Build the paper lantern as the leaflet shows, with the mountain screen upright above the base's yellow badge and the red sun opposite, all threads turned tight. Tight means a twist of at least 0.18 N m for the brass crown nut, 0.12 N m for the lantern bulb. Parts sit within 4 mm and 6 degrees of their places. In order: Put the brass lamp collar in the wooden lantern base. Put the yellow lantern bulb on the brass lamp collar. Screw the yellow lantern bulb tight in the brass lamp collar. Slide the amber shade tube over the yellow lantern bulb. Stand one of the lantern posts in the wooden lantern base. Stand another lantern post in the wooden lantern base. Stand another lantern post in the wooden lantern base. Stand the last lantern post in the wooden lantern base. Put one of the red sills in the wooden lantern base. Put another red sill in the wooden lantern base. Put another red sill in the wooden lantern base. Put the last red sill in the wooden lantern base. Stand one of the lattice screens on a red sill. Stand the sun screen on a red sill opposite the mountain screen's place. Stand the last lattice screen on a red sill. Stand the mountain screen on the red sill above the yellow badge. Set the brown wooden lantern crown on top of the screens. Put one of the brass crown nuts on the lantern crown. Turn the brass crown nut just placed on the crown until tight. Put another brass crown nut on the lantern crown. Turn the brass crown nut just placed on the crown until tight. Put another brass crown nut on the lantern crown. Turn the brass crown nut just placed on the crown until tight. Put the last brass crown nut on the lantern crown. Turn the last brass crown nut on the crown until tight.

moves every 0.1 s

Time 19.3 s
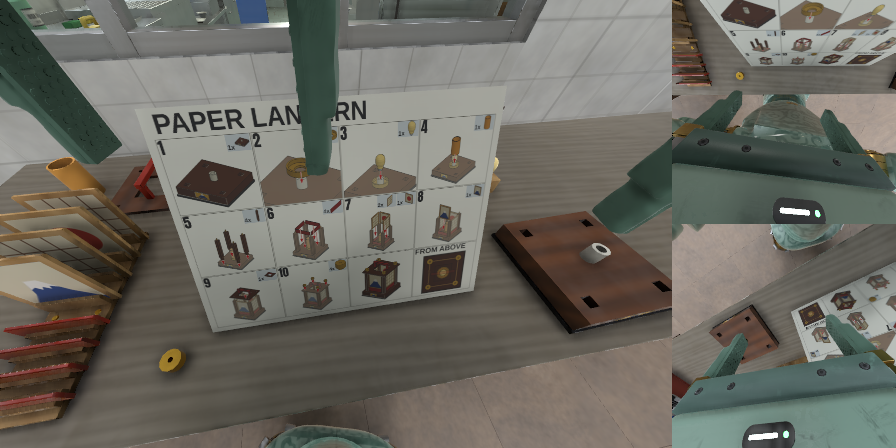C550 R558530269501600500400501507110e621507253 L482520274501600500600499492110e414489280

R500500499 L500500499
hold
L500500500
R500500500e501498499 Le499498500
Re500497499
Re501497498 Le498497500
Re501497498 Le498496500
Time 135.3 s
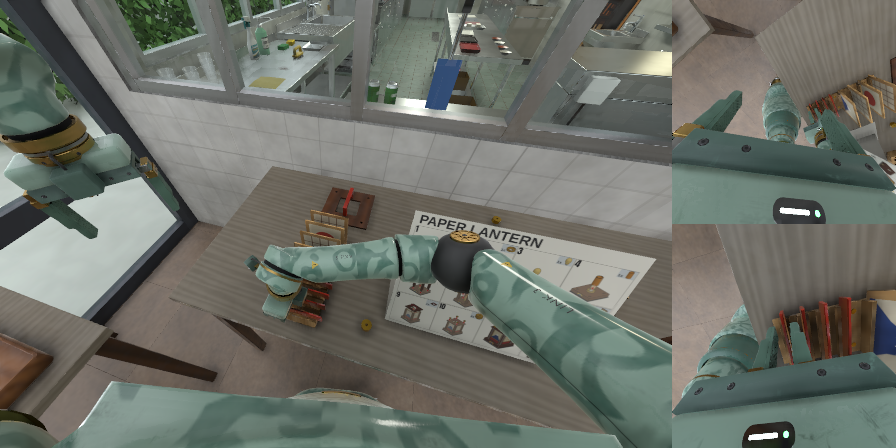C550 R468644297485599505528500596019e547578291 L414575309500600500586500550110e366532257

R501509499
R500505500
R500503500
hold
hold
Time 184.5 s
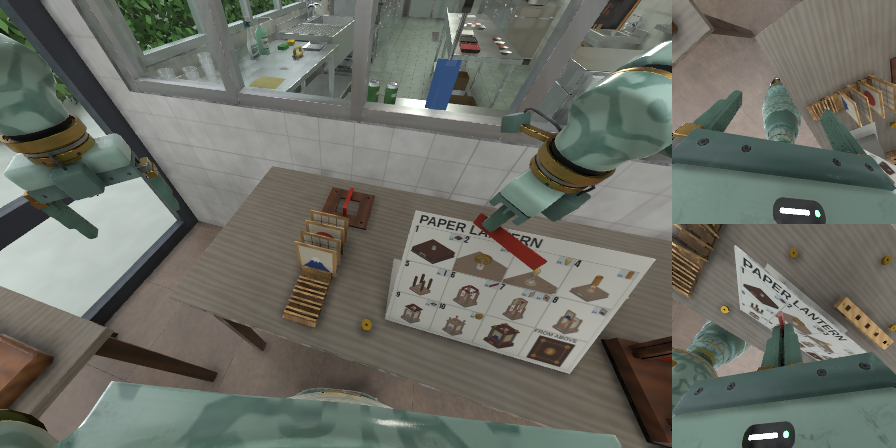C550 R569577308499598518584491553004e628533262 L414575309500600500586500550110e365532257

R554500485499512501500
R554500484499512500500
R553500483499513500500
R552500482499513501500
R552501481499512501500
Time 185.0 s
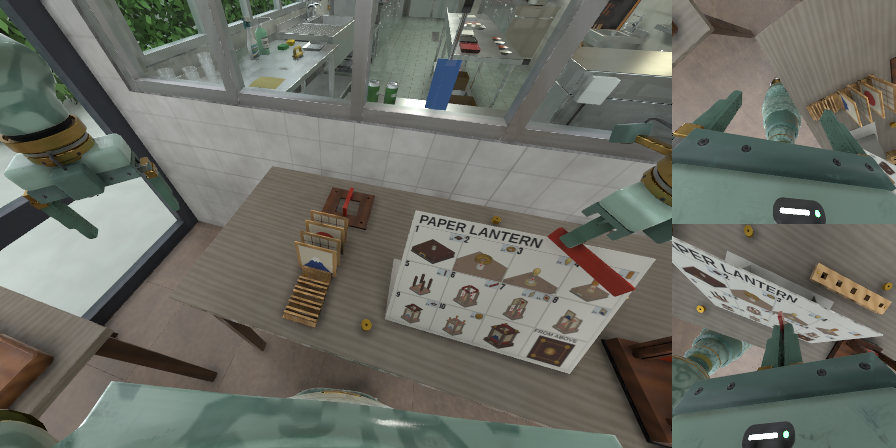C550 R597577300500598517594495532004e637537235 L414575309500600500586500550110e365532257

R553502480499512500500
R552502479499512500500
R551503478499513501500
R551505477499513501500
R550506476499512500500
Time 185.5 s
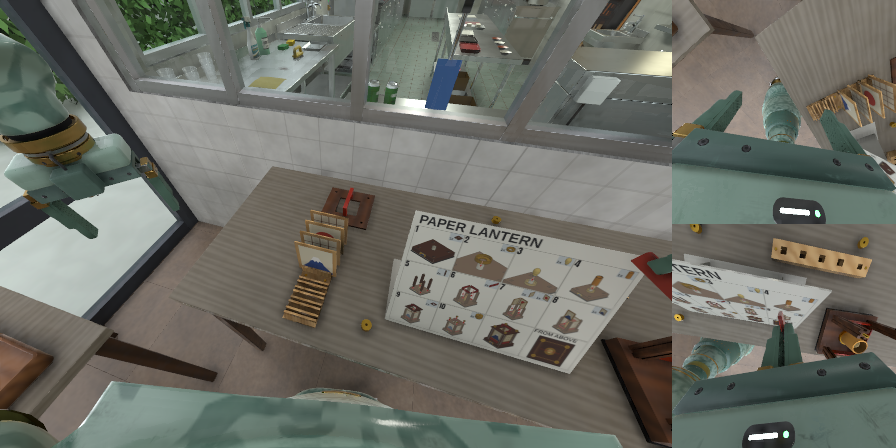C550 R625579289501599516599497510004e637540212 L414575309500600500586500550110e365532257

R549506475500512500500e495507472
R548506475500512501500
R548507474500512501500
R548507473500512500500
R548507473500512500500
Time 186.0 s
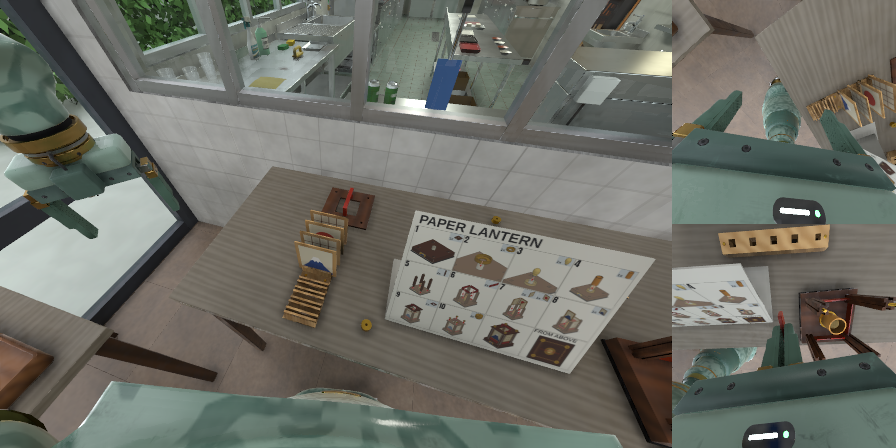C550 R651583275502599516599500488004e634542198 L414575309500600500586500550110e365532257

R543509474499510500500e496502489
R536512478500509500500e497506492
R525515484500507500500
R513519491
R505518497
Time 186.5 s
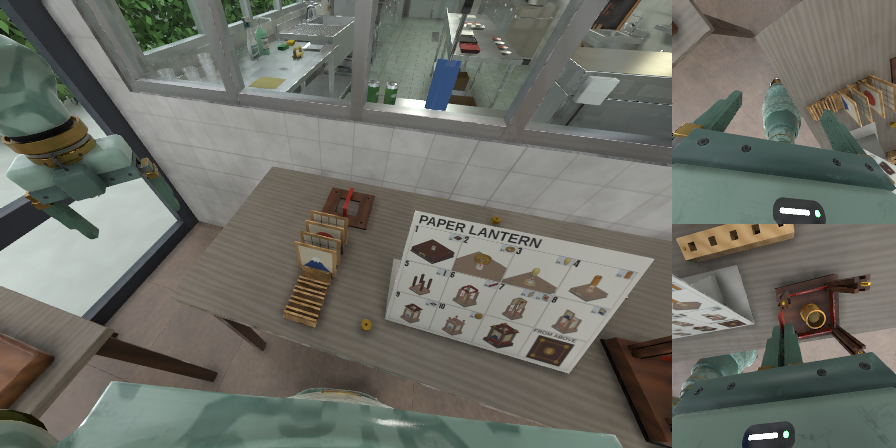C550 R665590267503599515597500476004e632545194 L414575309500600500586500550110e365532257

R501512500
R500506500
R500503499
hold
R500500500
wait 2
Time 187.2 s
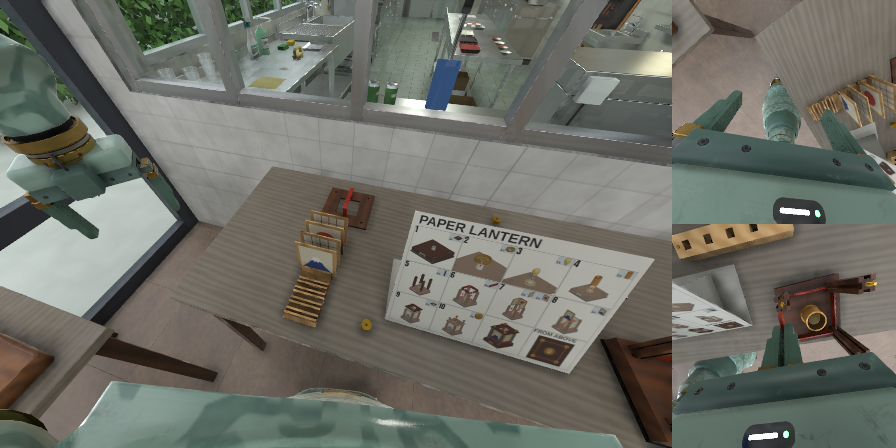C550 R665594267504599515597500476004e632545194 L414575309500600500586500550110e365532257

hold
R501508499498501501500
R502516498497501502500
R501515499498500501500
R500510500
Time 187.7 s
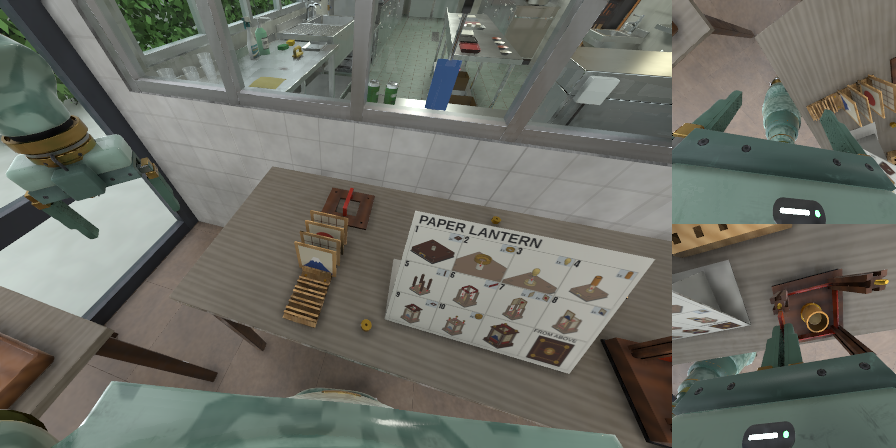C550 R666599267502599512597501475004e633545195 L414575309500600500586500550110e365532257

R500508500
R500507499
hold
hold
R500500500
hold
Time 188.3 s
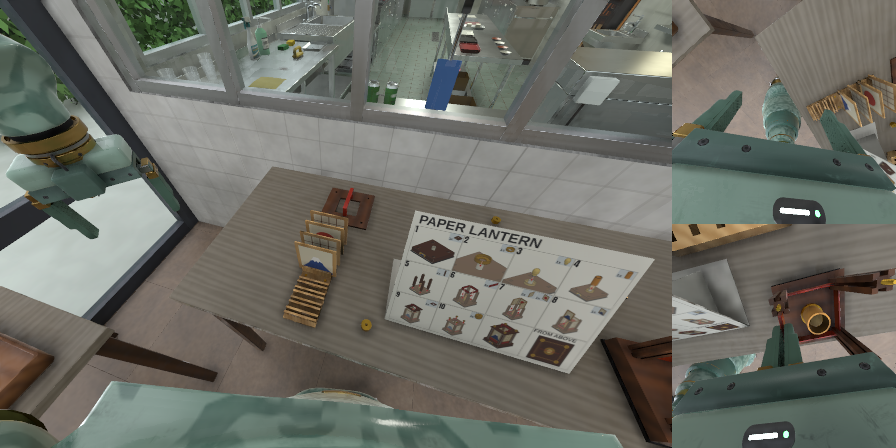C550 R666602267502599512597501475004e633546195 L414575309500600500586500550110e365532257

R500502500
R500511500e499506502
R500522499e499508501
R500531499e500507502
R500538499e501507505
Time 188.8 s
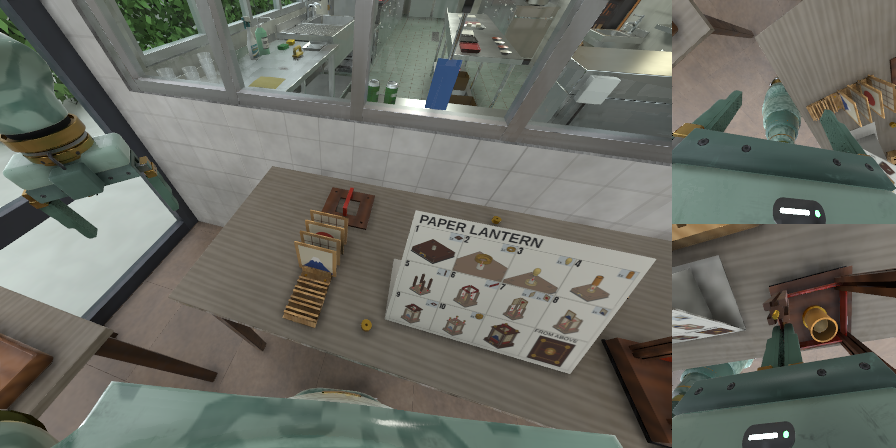C550 R666611267502599512597501475004e633548195 L414575309500600500586500550110e365532257

R500541500e501509506
R500541500
R500540499
R500537499
R500529500e504499512
